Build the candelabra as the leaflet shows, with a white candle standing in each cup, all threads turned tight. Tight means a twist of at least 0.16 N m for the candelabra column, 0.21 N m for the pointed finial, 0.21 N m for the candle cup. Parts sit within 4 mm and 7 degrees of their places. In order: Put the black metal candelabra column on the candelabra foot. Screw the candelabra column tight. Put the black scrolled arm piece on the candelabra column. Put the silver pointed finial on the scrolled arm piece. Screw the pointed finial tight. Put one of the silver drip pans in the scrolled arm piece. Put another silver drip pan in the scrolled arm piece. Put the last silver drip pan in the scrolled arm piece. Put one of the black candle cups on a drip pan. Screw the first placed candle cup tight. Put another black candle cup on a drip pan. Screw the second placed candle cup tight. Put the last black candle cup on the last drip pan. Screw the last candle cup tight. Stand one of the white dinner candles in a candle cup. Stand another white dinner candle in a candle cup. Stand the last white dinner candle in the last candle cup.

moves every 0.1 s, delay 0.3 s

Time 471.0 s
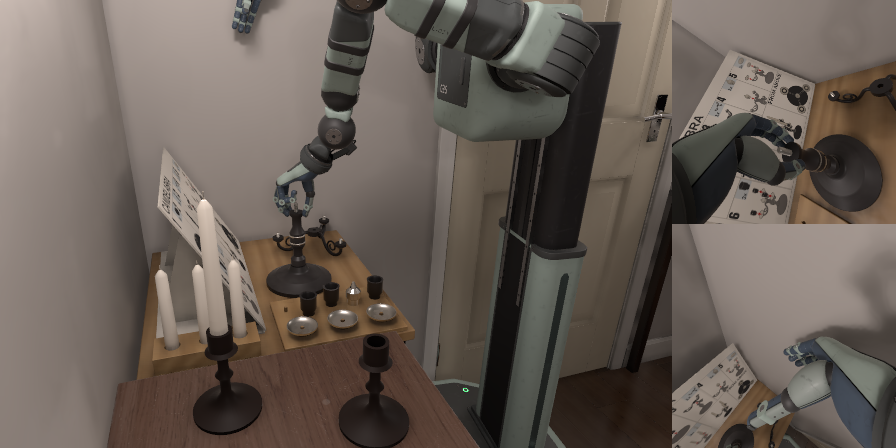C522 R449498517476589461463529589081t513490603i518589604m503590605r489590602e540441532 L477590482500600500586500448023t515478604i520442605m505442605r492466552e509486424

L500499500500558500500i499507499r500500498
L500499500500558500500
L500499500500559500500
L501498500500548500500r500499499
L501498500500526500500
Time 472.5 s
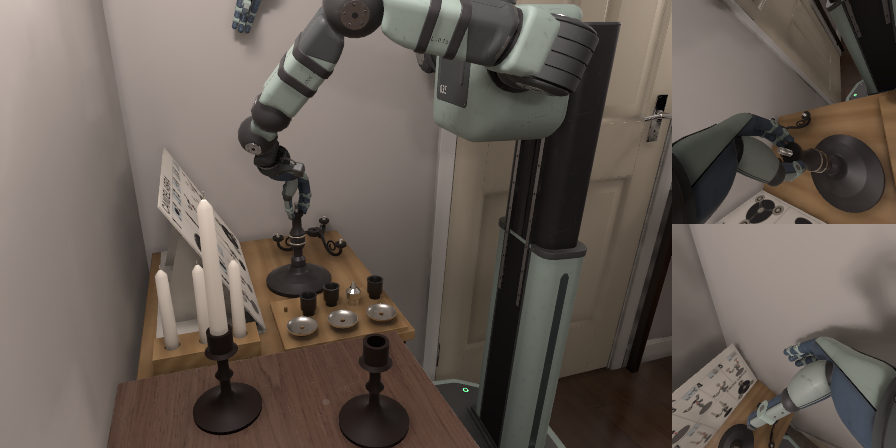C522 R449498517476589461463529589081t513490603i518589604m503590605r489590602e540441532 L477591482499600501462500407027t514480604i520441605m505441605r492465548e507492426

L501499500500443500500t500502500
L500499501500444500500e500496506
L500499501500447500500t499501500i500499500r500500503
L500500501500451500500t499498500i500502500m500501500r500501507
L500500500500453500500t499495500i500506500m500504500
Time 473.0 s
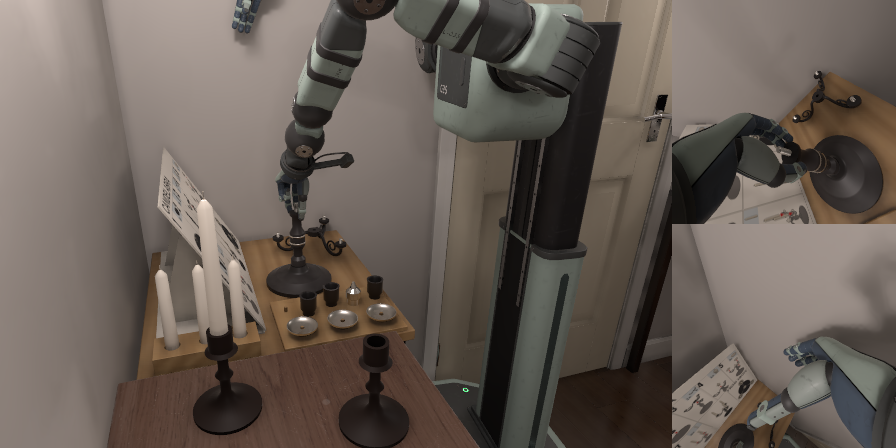C522 R449498517476589461463529589081t513490603i518589604m503590605r489590602e540441532 L477591481500600501559501419032t514482604i520438605m505438605r492466548e509488419

L500499501500453500500
L500498501499462501500t499496500i500501500m500504500
L501499500499480501500t500501500m500505500e498508520
L501500499499504500500t501497499i499503499m500501499
L501501498500527499500t502491498i499506499m500503499r500499498
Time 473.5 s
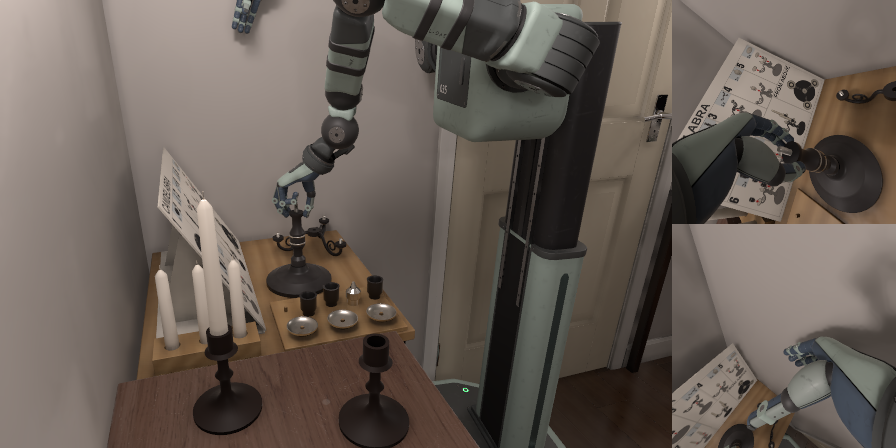C522 R449498517476589461463529589081t513490603i518589604m503590605r489590602e540441532 L477591482500600502599500483026t513480604i520442606m505441605r492467555e508488435

L501500498500542499500t501491498r500500497
L501499498500547500500t500491498i500505499m500504499
L501499499501549501500t498490498i500506499r500500498
L500499500501552501500t498489497i499507498m500505498r500500498
L500499500501555501500t498487497i499508498m500506498r500500498
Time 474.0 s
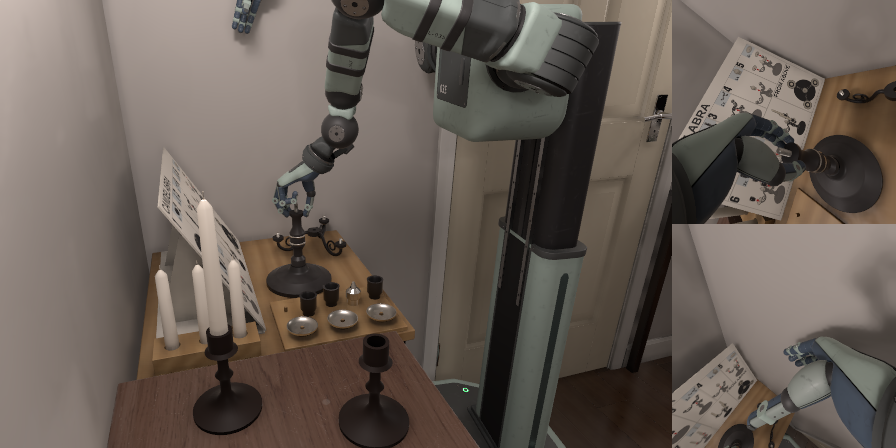C522 R449498517476589461463529589081t513490603i518589604m503590605r489590602e540441532 L477591482500600500592500461024t514479604i520443606m505442605r492466553e508487426

L500499499501557500500r500500498
L500499499500558500500r500500498
L500499500500559501500r500500498
L500499500500558501500r500499498
L500499500501544500500t499494499i499503499m500503499r500499500
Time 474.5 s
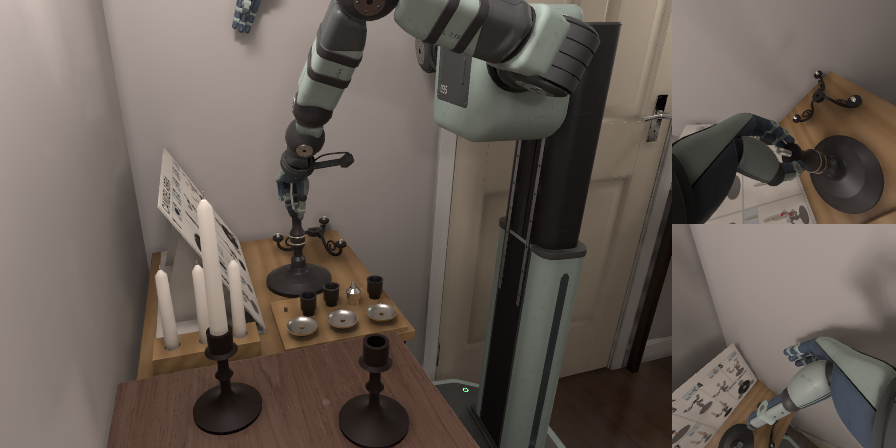C522 R449498517476589461463529589081t513490603i518589604m503590605r489590602e540441532 L477591482500600501522501402023t513479604i520443605m505442605r492466550e508490420

L500499500501522500500t500500499i500499500m500499500r500500501
L501499500500492501500t500501500
L501499500500465500500m500499500e505492475
L501499499500448500500i500499500m500499500
L502499499501443500500t500501500i500498500m500498500
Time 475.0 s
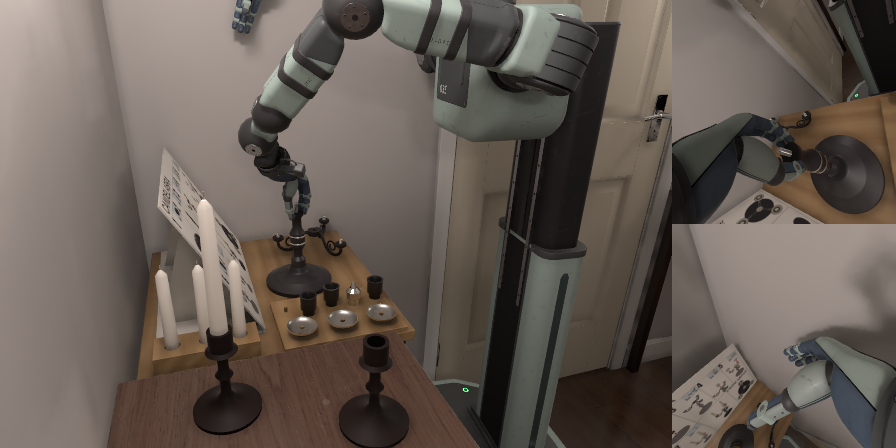C522 R449498517476589461463529589081t513490603i518589604m503590605r489590602e540441532 L477591482499600501454501411026t514480604i520442605m505441605r492466549e506494428

L501499500500442500500t500503500i500496500m500497500
L500499500500442500500i500497500
L500499501500445500500t500502500i500497500r500500502e500495508
L500499501500448500500r500500504
L500500501500451500500t499497500i499504500m500502500r500500506
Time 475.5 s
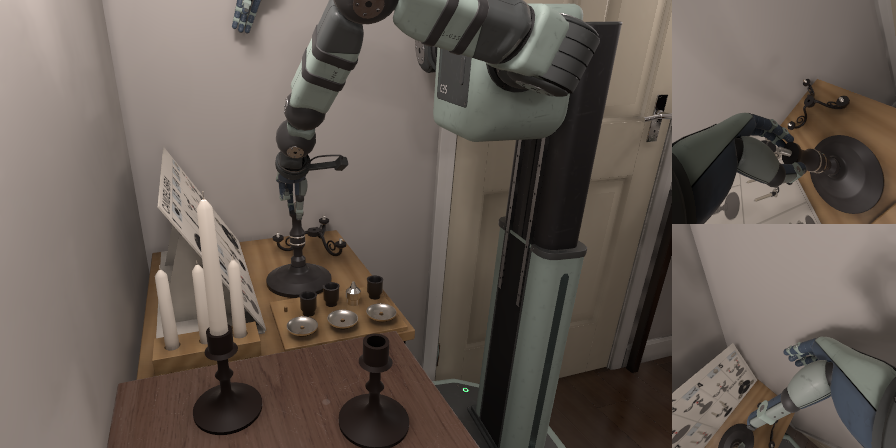C522 R449498516476589461463529589081t513490603i518589604m503590605r489590602e540441532 L477591481500600501545501411031t513483604i521439605m505438605r492466549e509488418

L500500500500452500500t499495500i499506500m500505500
L500499500500454501500i499506500
L500498500500467501500t500496500i500501500m500505500
L501499500499485500500t501499500i500502500m500501500
L501500499499509499500t502493499i500504499m500503499r500500499e499501488
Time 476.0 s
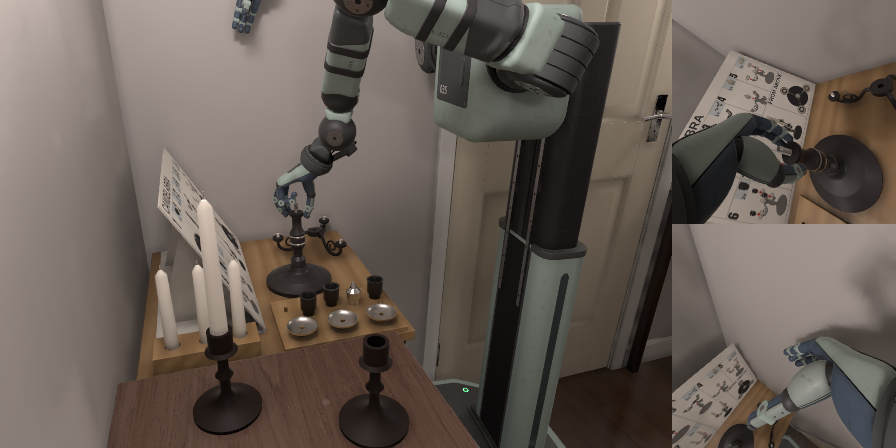C522 R449498517476589461463529589081t513490603i518589604m503590605r489590602e540441532 L477591482500600501598500479027t512481604i520441606m505441605r492466555e507488436

L501501499500531499500t502487497i499507498m500505498r500500497
L501500498501543500500t501485496i499507498m500506497
L501499499501547501500t500485496i499508498m500507498r500500498
L501499499500549501500r500500498
L500499500500552501500r500500498
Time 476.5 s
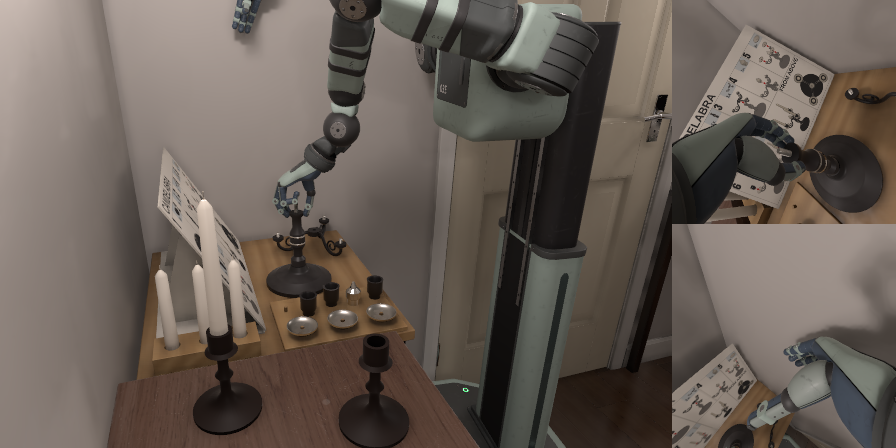C522 R449498517476589461463529589081t513490603i518589604m503590605r489590602e540441532 L477591482500600501596500473024t514479605i520443605m505442605r492466554e508488428

L500499500500555500500r500500498
L500499500501558500500
L500499500501558500500t499486496r500500498
L501499500501558500500
L501499500500557501500
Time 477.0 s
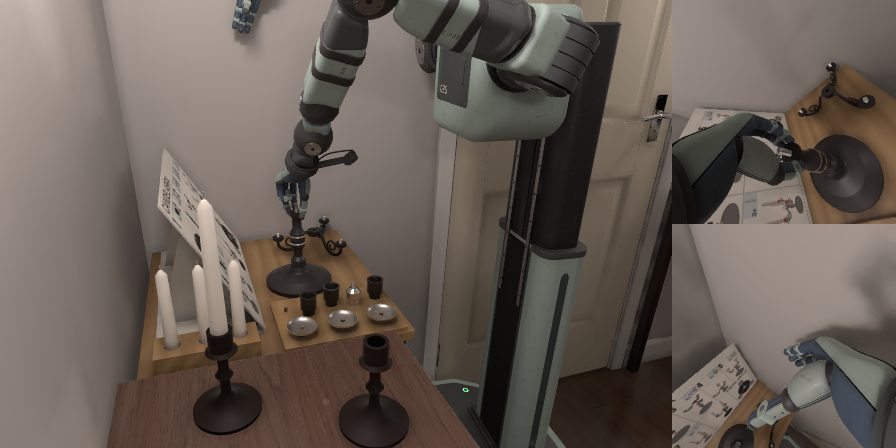C522 R449498517476589461463529589081t513490603i518589604m503590605r489590602e540441532 L477591482500600500537500407023t514479604i520443605m505442605r492466551e509490418

L501499500500540501500r500499498
L501499500500517500500
hold
hold
Lt499488497i499507499m500506498r499499499
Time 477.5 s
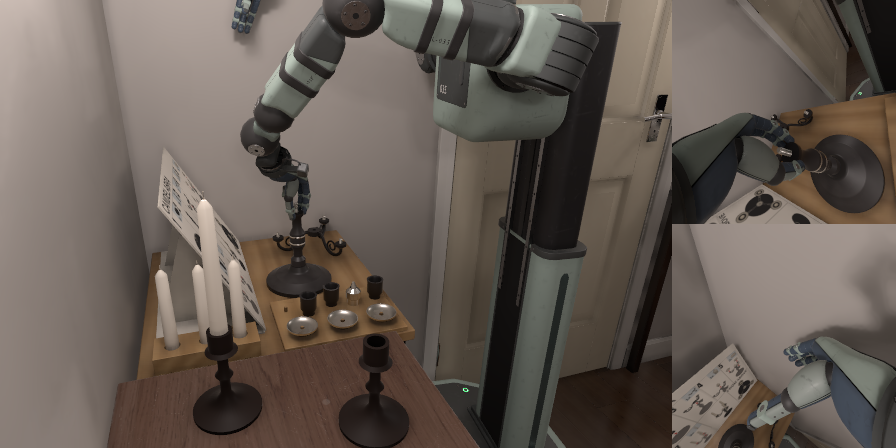C522 R449498517476589461463529589081t513490603i518589604m503590605r489590602e540441532 L477591482499600501453501412023t514479604i520443605m505442605r492465548e506495429

L501499500500496500500t500495499i500503499m500503499r500499500
L501499500500477500500t500501500i500500499m500499500r500500501e503496481
L501499500500456500500i500499500r500501501
L501499499500445500500t501500500m500499500r500501500
L502500499500443500500t501500500i500499500m500499500
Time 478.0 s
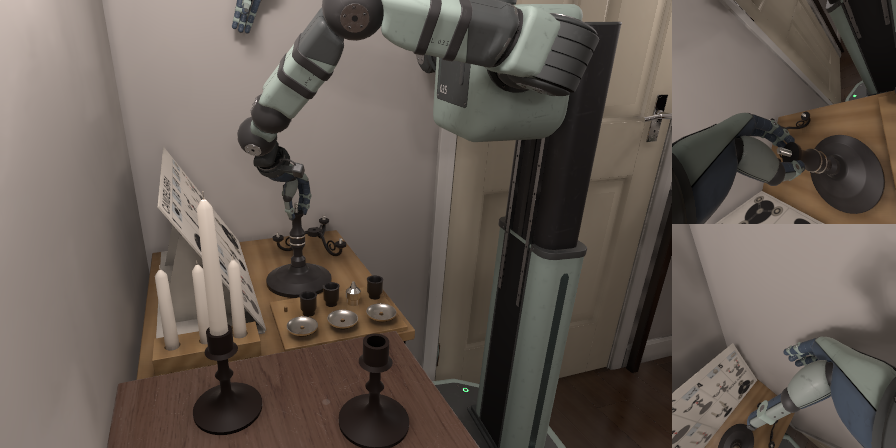C522 R449498517476589461463529589081t513490603i518589604m503590605r489590602e540441532 L477591482500600501457501410024t513480604i521443605m505442605r492464547e506494426

L501499500500442500500t501502500i500498500m500497500
L501499500500443500500t500503500i499495500m500496500e501497501
L500499500500446500500t500503500m500496500
L500500501500450500500t499499500i499500500m500501500r500501503
L500500501500452500500t499495500i500506500m500506500r500501508
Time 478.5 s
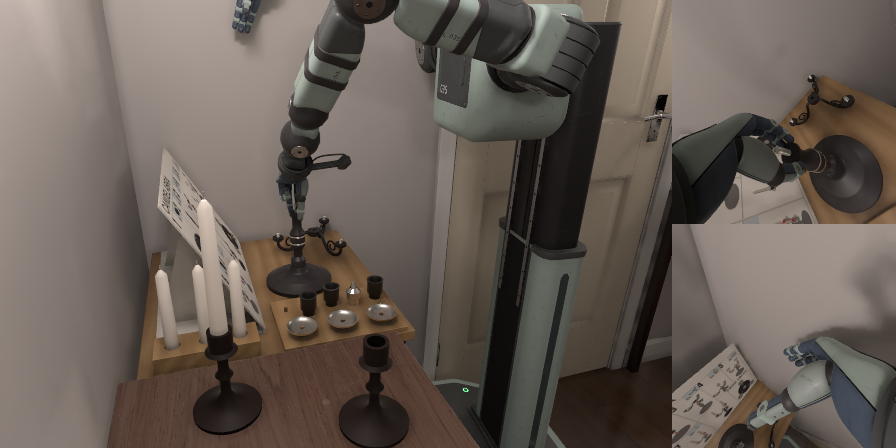C522 R449498517476589461463529589081t513490603i518589604m503590605r489590602e540441532 L477591481500600501552501415030t514482605i521440605m505439606r492465548e509489417

L500499501500452501500
L500498500500457501500t500495500i500503500m500506500e495511545
L501498500499474501500t500499499m500502499
L501499499499494500500t501493498i499504499m500503498
L501501499500518499500t502488497i499506498m500506497r500500497
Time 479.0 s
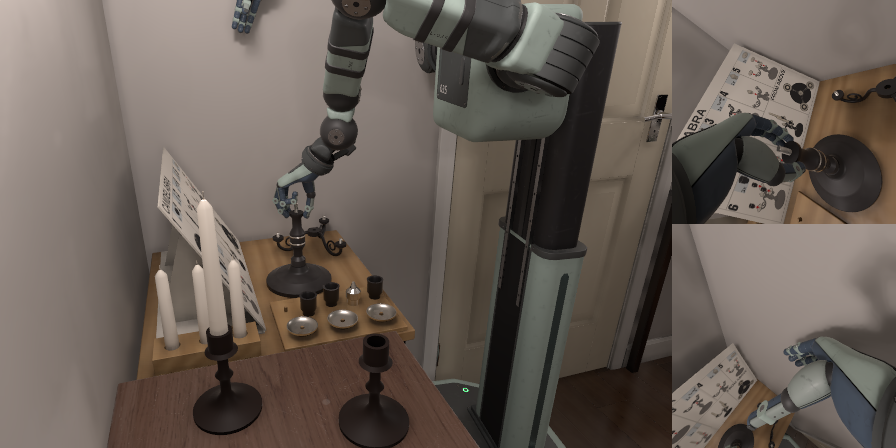C522 R449498517476589461463529589081t513490603i518589604m503590605r489590602e540441532 L477591482499600501599501485026t512480605i520441606m505441606r492466555e507490437

L501501498500536499500t502485496i499508498m500508497
L501500498500545500500
L501499499500548501500r500500498
L501499500501550501500t499487497r500500498
L501499500501553500500r500500498
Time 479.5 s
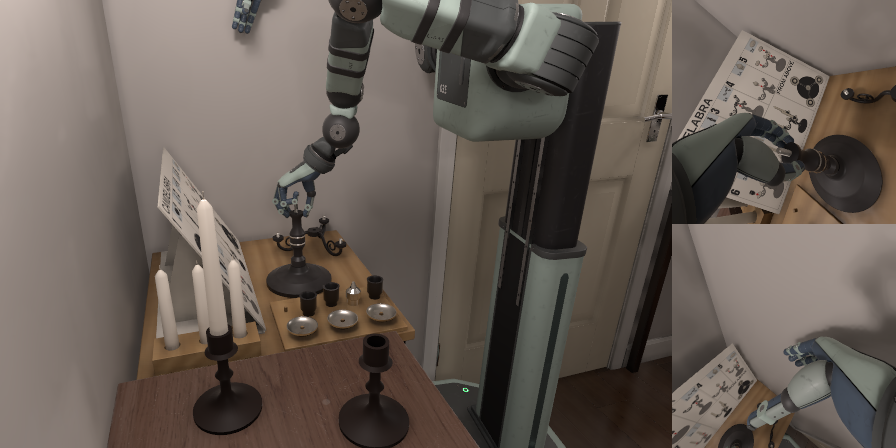C522 R449498517476589461463529589081t513490603i518589604m503590605r489590602e540441532 L477591482500600500594500467024t514478604i520442605m505442605r492466553e508489426

L500499500501557500500
L501499500501558501500r500500498
L501499500500558501500
L501499500500557500500
L501499500500551500500t500491498i500504499m500504499
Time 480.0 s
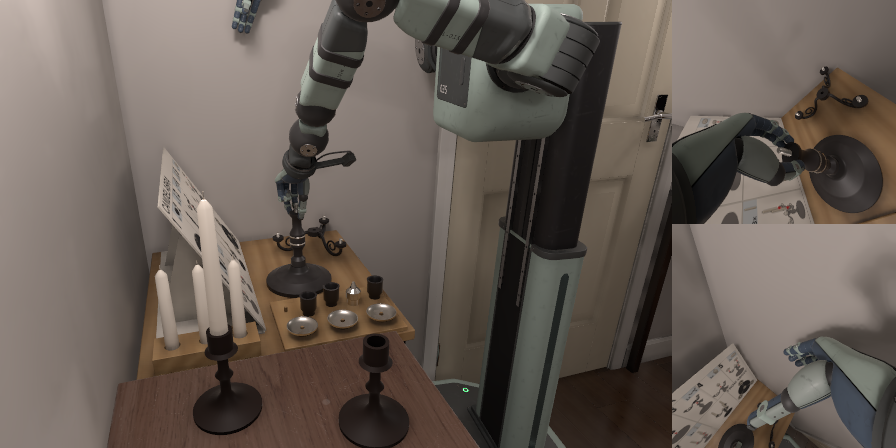C522 R449498517476589461463529589081t513490603i518589604m503590605r489590602e540441532 L477591482500600501529501404024t513479604i520443605m506442605r492466550e509490418

L501499500500531501500t500498500i500501500m500501500
L502499500500504501500t500501500i500499500m500499500r500500501
L502499499501474500500e504496478
L502499499501453500500t499500500i500499500m500499500
L502500499500443499500t500500499i500499500m500498500
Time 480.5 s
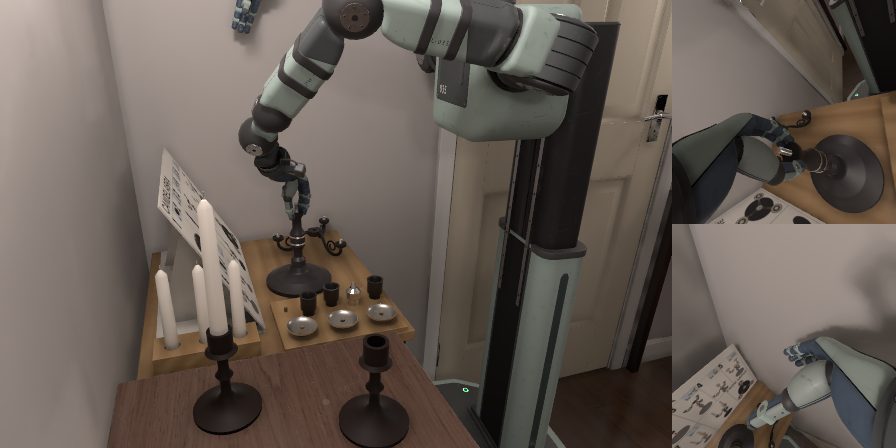C522 R449498517476589461463529589081t513490603i518589604m503590605r489590602e540441532 L477591482499600501453500412025t514480605i520442606m506442605r492466549e506494429

L501499500500442499500t500503500i500496500m500496500e507494477
L500499501500442500500
L500499501500443500500
L501500500500447500500r500500503
L501500501500450500500t499499500i500502500m500501500r500500506
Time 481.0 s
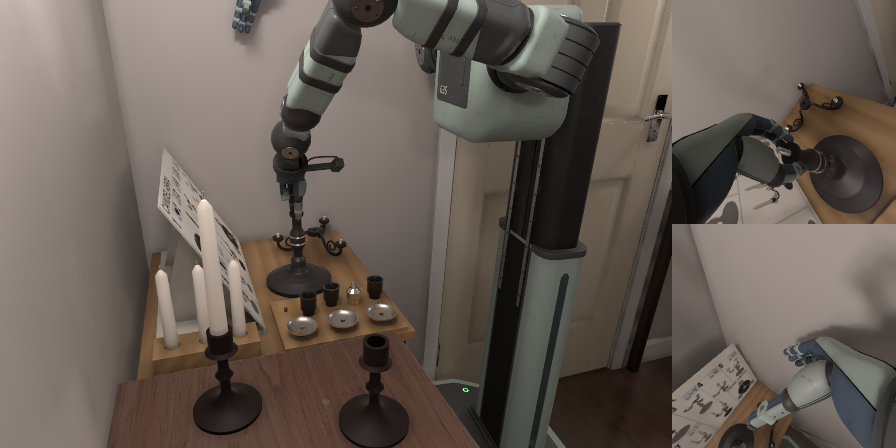C522 R449497516476589461463529589081t513490603i518589604m503590605r489590602e540441532 L477591481500600501527501404029t513481604i520440606m506439605r492466550e509491417

L500499501500452500500t499495500i500506500m500505500e493502540
L500499501500453501500
L500499500500460501500t500495500i500506500m500505500
L501499500499477500500t501500500i499502500m500501500
L501499499499499500500t501495499i499503499m500503499r500500499
